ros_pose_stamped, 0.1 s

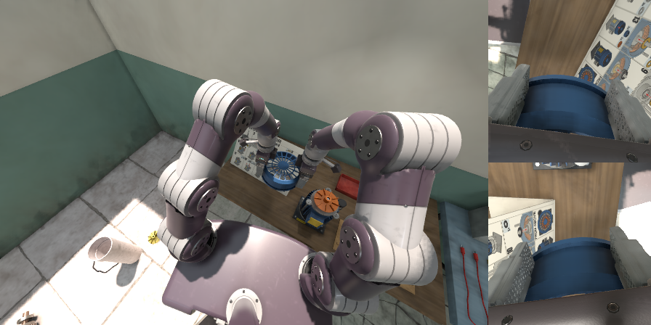R 410 -119 314, -1 -1 -100, -99 10 1, 81. L 427 52 313, 1 -1 -100, 100 -8 1, 81. Base. Camera 13 22 914, 55 16 -82, 27 -96 0
right_pose: {position: {x: 0.4105, y: -0.1187, z: 0.3137}, orientation: {x: 0.671, y: -0.742, z: 0.001, w: 0.008}}
right_gripper: {position: 0.0811}
left_pose: {position: {x: 0.4267, y: 0.0520, z: 0.3127}, orientation: {x: 0.736, y: 0.677, z: 0.001, w: 0.006}}
left_gripper: {position: 0.0808}
base: {forward: 0.0000, left: 0.0000, turn_left: 0.000}

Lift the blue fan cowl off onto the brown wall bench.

right_pose: {position: {x: 0.4123, y: -0.1140, z: 0.3149}, orientation: {x: 0.673, y: -0.740, z: 0.001, w: -0.001}}
right_gripper: {position: 0.0800}
left_pose: {position: {x: 0.4263, y: 0.0451, z: 0.3144}, orientation: {x: 0.738, y: 0.675, z: 0.001, w: 0.004}}
left_gripper: {position: 0.0800}
